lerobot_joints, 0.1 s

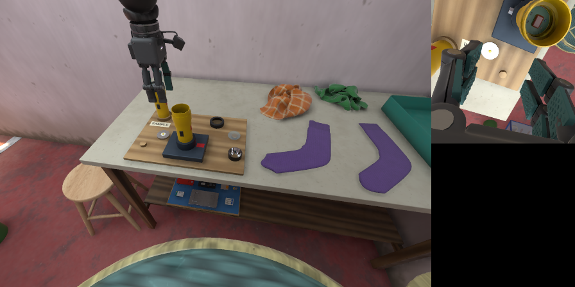R joints 156 -10 46 94 -12 -63 138, 580 236 221, 0 0 -100, -100 -7 0, 60. Torso joints 436. Camera 131 10 485, 69 10 -72, 14 -99 0
{"j1.pos": 156.3, "j2.pos": -9.8, "j3.pos": 46.4, "j4.pos": 94.0, "j5.pos": -11.8, "j6.pos": -63.0, "j7.pos": 137.9, "grip.pos": 53, "t1.pos": 435.6}

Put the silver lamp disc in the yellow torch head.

{"j1.pos": 151.2, "j2.pos": -12.8, "j3.pos": 47.1, "j4.pos": 90.8, "j5.pos": -14.2, "j6.pos": -60.9, "j7.pos": 143.9, "grip.pos": 53, "t1.pos": 436.2}
